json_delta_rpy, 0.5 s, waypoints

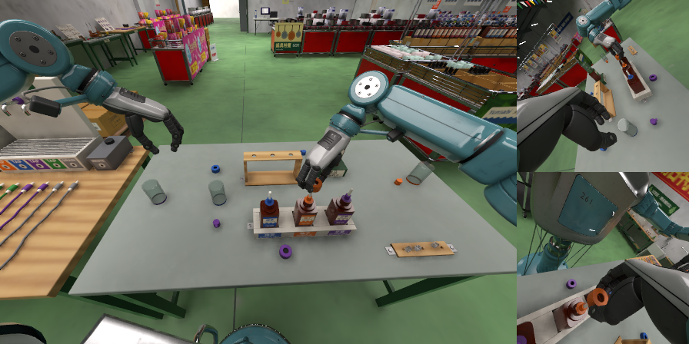R 475 -62 1012, 0 0 -100, -70 71 0, 28, tips 15 25 124, 23 68 125, 6 68 125. L 441 310 1092, -1 0 -100, -57 82 0, 26, tips 15 -26 125, 23 -67 125, 6 -67 125. Base. Head 12 45. Camera 158 17 1341, 70 15 -70, 21 -98 0

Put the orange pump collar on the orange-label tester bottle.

{"right": {"position": {"x": 0.7, "y": -1.3, "z": -16.1}, "rotation": {"roll": -0.5, "pitch": -0.2, "yaw": 0.0}, "grip": 0.14, "thumb": {"thumb_x": 0.7, "thumb_y": 15.4, "thumb_z": -4.1}, "index": {"index_x": -1.1, "index_y": -8.7, "index_z": -2.0}, "middle": {"middle_x": -0.1, "middle_y": -6.3, "middle_z": -2.0}}, "left": {"position": {"x": -0.2, "y": 0.0, "z": 0.1}, "thumb": {"thumb_x": -0.1, "thumb_y": -0.1, "thumb_z": 0.0}, "middle": {"middle_x": 0.0, "middle_y": 0.2, "middle_z": -0.4}}, "base": {"forward": 0.1, "left": 0.1, "turn_left": 0.0}}
